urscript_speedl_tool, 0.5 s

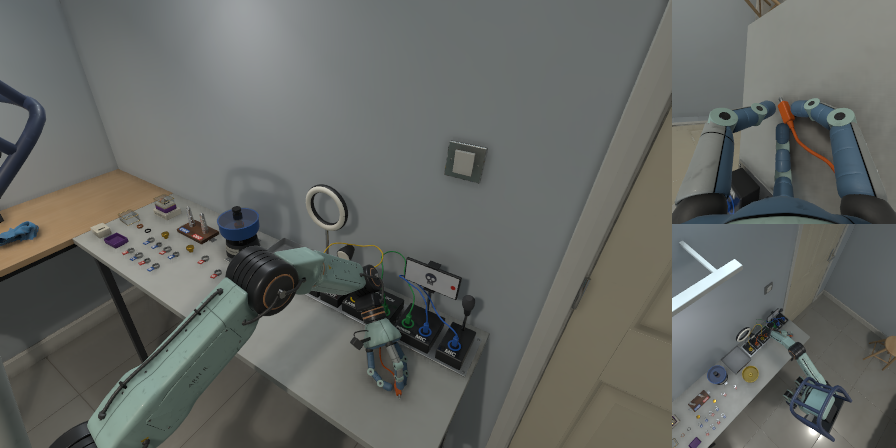R 138 800 538, 29 62 -73, -22 79 58, 23, tips 0 -20 146, 16 8 145, -18 9 146. Base. Camera 818, 0 54 84, 100 1 0

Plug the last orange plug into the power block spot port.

speedl(in_tool([0.001, 0.011, 0.013, 0.00, 0.00, 0.00]), a=5)
rq_move(228)
set_thumb([0.000, 0.012, 0.000])
set_index([-0.017, -0.015, -0.002])
set_middle([0.017, -0.014, -0.003])
set_base([0.000, 0.000, 0.000])
